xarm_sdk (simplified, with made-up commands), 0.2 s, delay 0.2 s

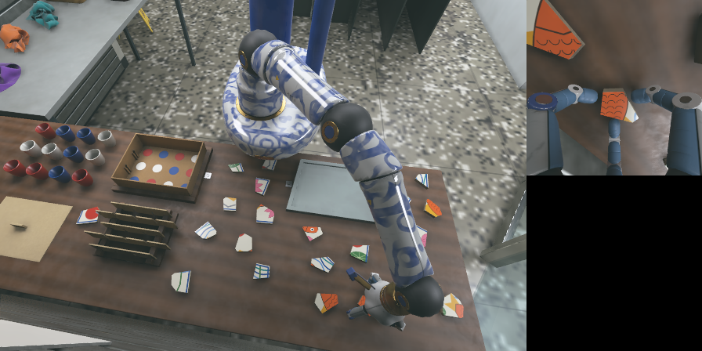R 580 367 5, 0 -1 -100, -46 89 -1, 51, tips 0 -34 135, 29 17 134, -29 16 135. Base. Camera 684 108 753, -52 -8 -85, -15 99 0
arm.set_servo_cartesian([580.0, 367.1, 4.7, -179.5, -0.3, -152.5])
arm.set_gripper_position(306)
arm.move_thumb(0.0, -33.9, 134.7)
arm.move_index(29.3, 16.9, 134.4)
arm.move_middle(-28.5, 16.4, 134.7)
base.move(0.0, 0.0, 0.0)

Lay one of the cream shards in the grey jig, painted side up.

arm.set_servo_cartesian([580.3, 366.9, 1.8, -179.6, -0.2, -152.5])
arm.set_gripper_position(307)
arm.move_thumb(0.0, -33.6, 134.9)
arm.move_index(29.5, 16.7, 134.6)
arm.move_middle(-28.7, 16.7, 134.5)
base.move(0.1, -0.1, 0.0)
